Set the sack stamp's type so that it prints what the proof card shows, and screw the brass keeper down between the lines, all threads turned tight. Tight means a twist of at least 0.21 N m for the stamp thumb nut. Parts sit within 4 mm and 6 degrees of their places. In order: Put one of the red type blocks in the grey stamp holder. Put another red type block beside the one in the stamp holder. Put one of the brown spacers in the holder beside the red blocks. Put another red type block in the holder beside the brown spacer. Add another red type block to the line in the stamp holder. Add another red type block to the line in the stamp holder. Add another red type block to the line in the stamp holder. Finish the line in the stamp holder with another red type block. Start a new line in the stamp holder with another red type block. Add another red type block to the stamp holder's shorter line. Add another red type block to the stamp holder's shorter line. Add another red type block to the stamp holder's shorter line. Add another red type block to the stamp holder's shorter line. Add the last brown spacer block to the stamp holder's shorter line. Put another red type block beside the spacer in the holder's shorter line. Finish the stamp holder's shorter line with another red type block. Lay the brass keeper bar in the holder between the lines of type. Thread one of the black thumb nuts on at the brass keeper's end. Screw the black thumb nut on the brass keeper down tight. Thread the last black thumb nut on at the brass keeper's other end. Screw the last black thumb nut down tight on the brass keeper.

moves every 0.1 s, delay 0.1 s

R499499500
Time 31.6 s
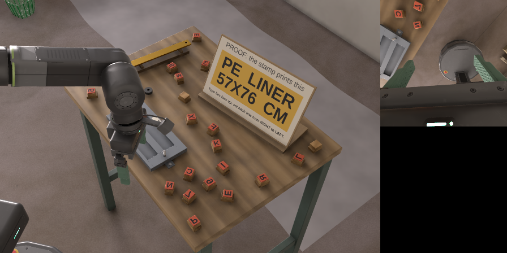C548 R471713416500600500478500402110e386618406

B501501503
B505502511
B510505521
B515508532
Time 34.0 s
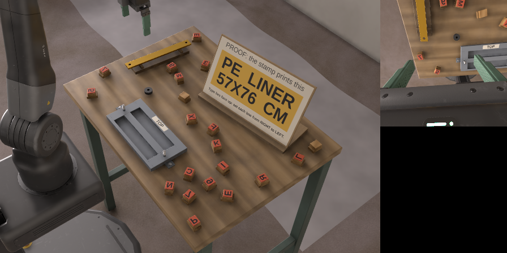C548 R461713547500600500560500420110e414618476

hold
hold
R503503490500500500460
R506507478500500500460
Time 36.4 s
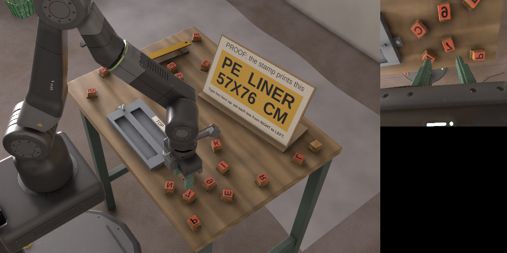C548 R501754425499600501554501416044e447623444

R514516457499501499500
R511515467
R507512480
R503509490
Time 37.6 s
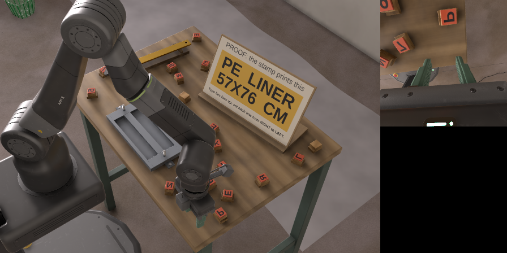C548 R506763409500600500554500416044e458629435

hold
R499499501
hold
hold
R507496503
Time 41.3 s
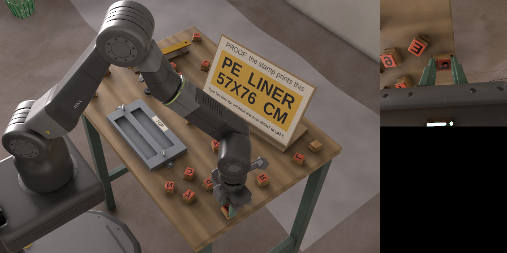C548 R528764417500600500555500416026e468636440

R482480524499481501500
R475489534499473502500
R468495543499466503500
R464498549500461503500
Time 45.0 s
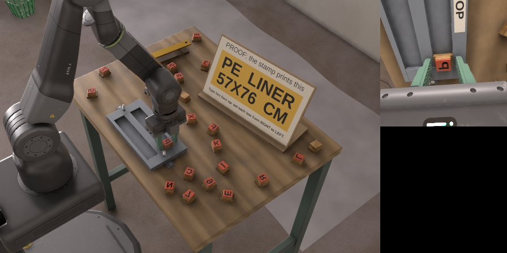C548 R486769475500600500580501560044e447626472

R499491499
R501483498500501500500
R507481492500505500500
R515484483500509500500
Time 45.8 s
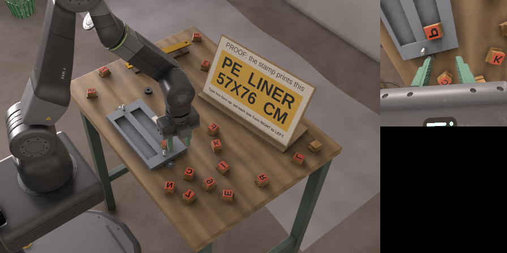C548 R499760461499600500592501539044e450625461

R540500457499521499500
R539500458499521499500
R536499461499519500500
R532500465500517500500
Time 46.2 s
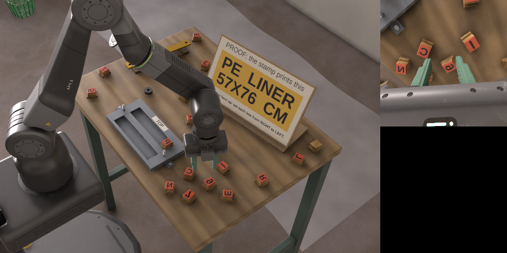C548 R517760442499600500600501508044e461631452

R526502472500514499500
R519503479499511499500
R511504487499507500500
R505505494
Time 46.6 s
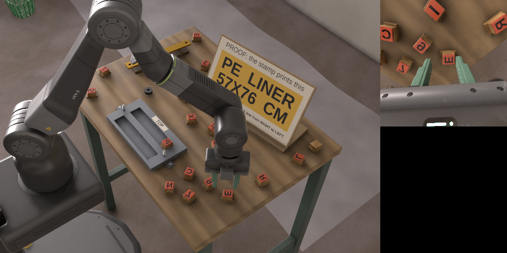C548 R528762431500600500599500488044e468635447

R501504498
R500501500500500499500
hold
hold
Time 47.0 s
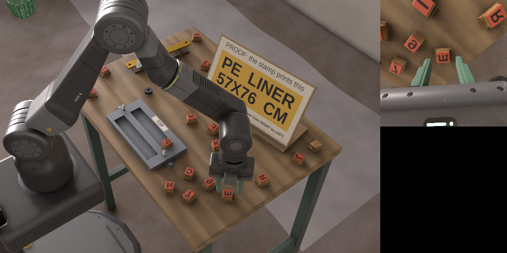C548 R529763430500600500599500487044e469636447

R498504501
R498510501
R499513501
R499513501500501500500
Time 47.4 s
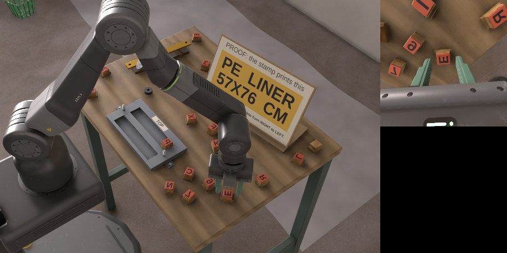C548 R529765430500600500599500487044e470637447

R498509501
R498505500
hold
R499500500
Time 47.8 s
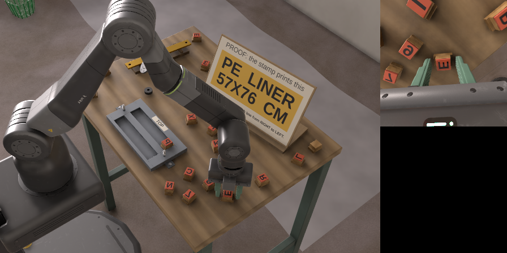C548 R529770430500600500599500486044e473640447

R499499501500500500469
hold
R499499500
hold
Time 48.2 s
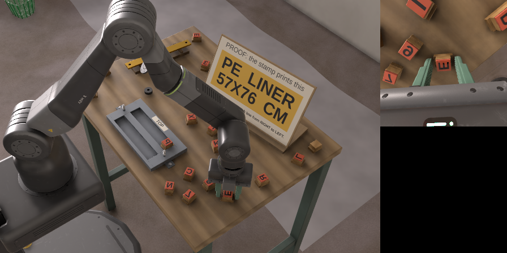C548 R529770431500600500599500486026e473640447

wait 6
R498499500
hold
hold
hold
R499488500
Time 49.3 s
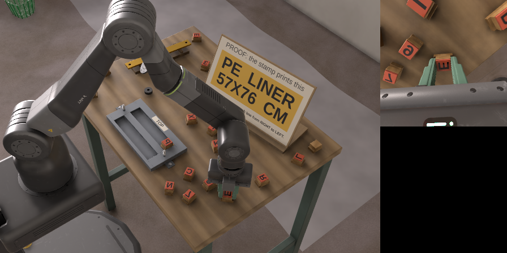C548 R529770430500600500599500486026e473640447

R498477501500499500500
R492471507499497500500
R485473516499493501500
R474481528499488502500
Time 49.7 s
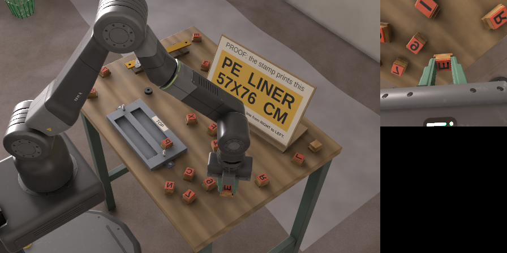C548 R527761433499600499599501489026e464633449

R464490538499483502500
R458496545499480502500
R455498547499479503500
R455499548499479504500
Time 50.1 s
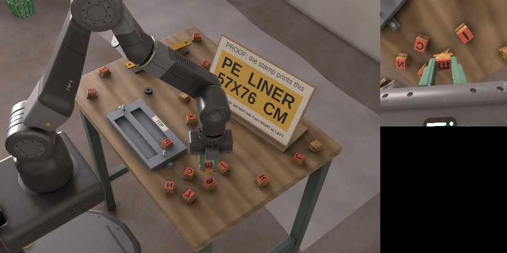C548 R511757450497600497599504516026e452626458

R455499548500480504500
R457500546500480504500
R460500542500481504500
R467502535501485503500
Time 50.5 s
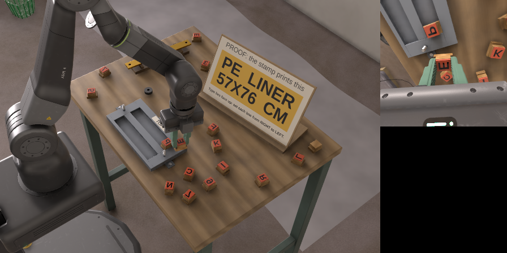C548 R491757470493600493588510546026e441623467

R475504527501489503500
R484506517501493502500
R492508508501496501500
R497505503
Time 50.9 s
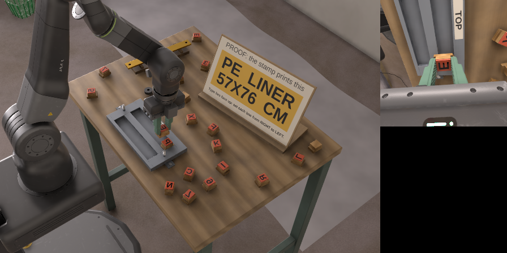C548 R481759480491599493580512559026e439623472

R499501501500500500500
hold
hold
R500500499
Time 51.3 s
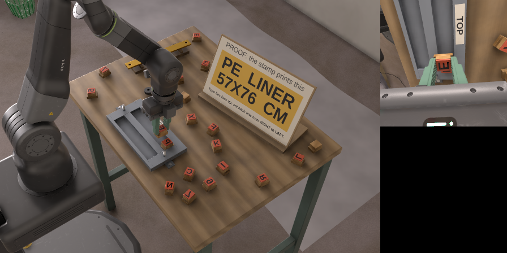C548 R481760481490599493579512559026e439623472

hold
R500500499
R501500499
hold
hold
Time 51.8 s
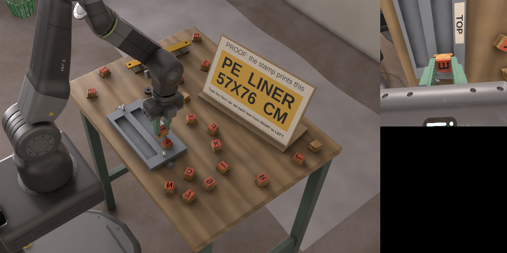C548 R482760480490599493580512559026e440623472

hold
R499507500
R498514500
R500514498
R502510496
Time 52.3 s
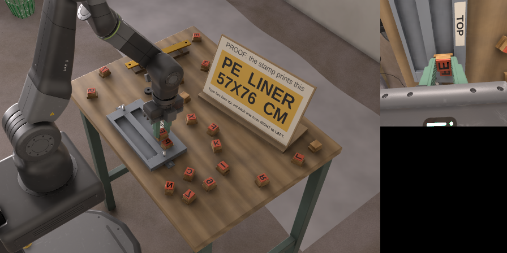C548 R481764480490599493579512559026e442625474

R503506498
R502504500
R500506499503500495500
R498507498507500490500
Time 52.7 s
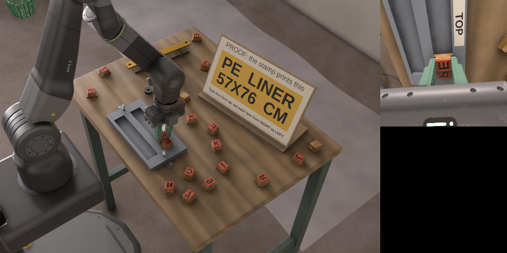C548 R482768480493600495580509560026e446626475

R499504498505500492500
hold
R500500499500500500500
hold
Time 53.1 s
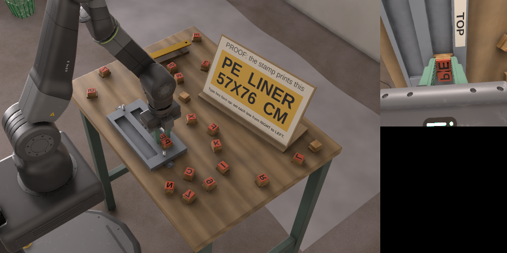C548 R482769479499600500580501560026e444626475

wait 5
R500500499500500500518
hold
hold
hold
hold
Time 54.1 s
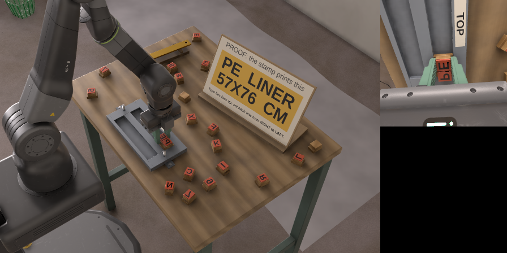C548 R482769479499600500580501560043e445626474

R499499500
hold
R499492500500501500500
R500483501500502500500
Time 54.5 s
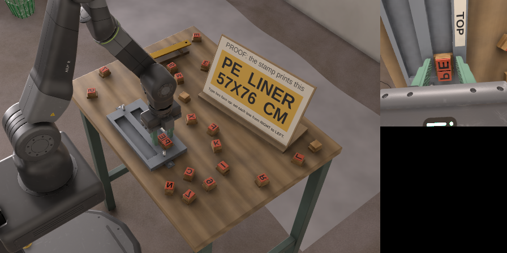C548 R482767479499600500580501559044e443625474

R503480510500509500500
R507484521500518500500
R512491534500529500500
R516496544500539500500
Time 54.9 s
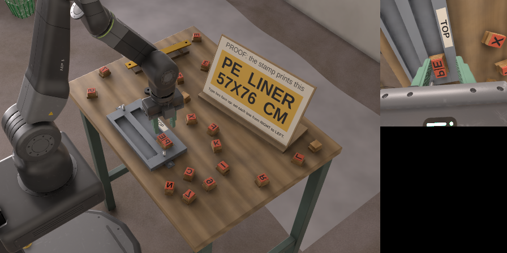C548 R485761488499600500593501536044e439623474

R518499551500545500500
R519500554500547500500
R517500551500544500500
R515500545500540499500
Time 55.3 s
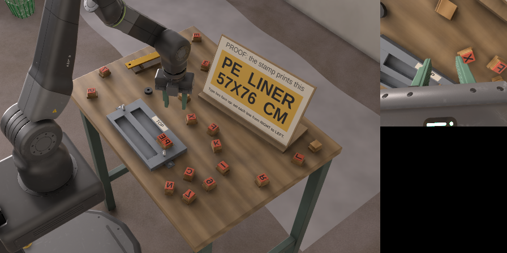C548 R493761512499600499595501468044e443629486

R512500535501533499500
R510502527501525500500
R506504518501517500500
R503506510500509500500
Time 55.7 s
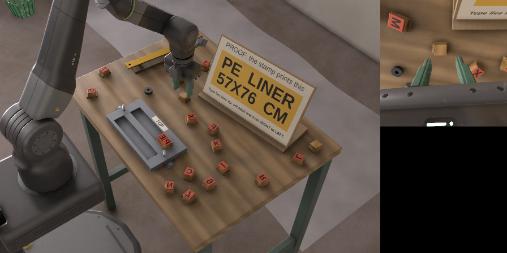C548 R497762525500600500575500434044e445633493

R501504503500504500500
hold
hold
hold
hold
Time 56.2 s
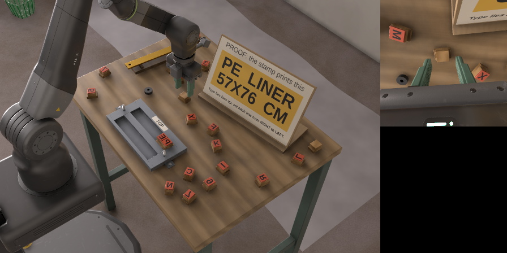C548 R498763526500600500572500431044e446634494

hold
R499499500
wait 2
R500505500500499500500
R500510501500498500500
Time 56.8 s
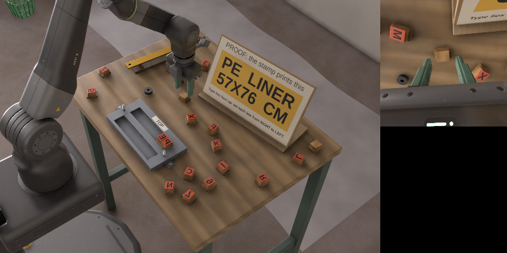C548 R498764526500600500573500432044e446635495

R499513501500498500500
R499513500
R499510500501499500500
R500506500
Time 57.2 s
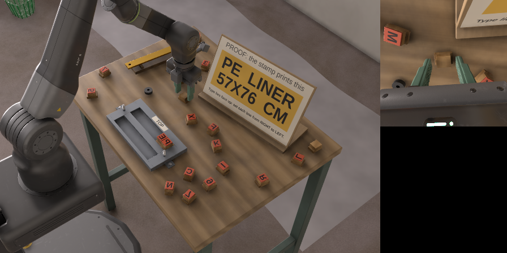C548 R497769527499600500574501433044e449638497

hold
hold
R499499499500500500469
hold
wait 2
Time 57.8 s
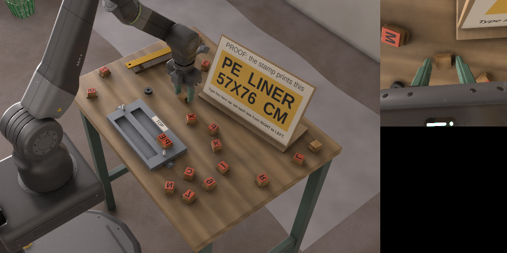C548 R497770526499600500575501433040e449638498

hold
hold
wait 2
R500490499
R499480499
